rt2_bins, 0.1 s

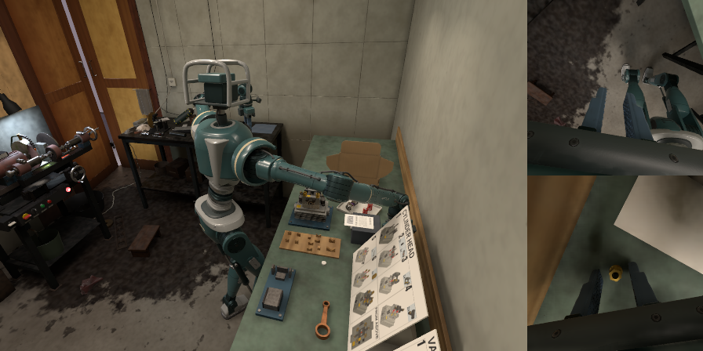R 427 -610 17, -4 -20 -98, -99 15 1, 36. L 297 280 291, 1 0 -100, -12 -99 0, 24. Base. Camera -437 -1073 882, 44 74 -51, 84 -54 -6

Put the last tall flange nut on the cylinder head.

0 128 128 128 128 128 128 255 128 128 128 128 128 128 199 128 128 128
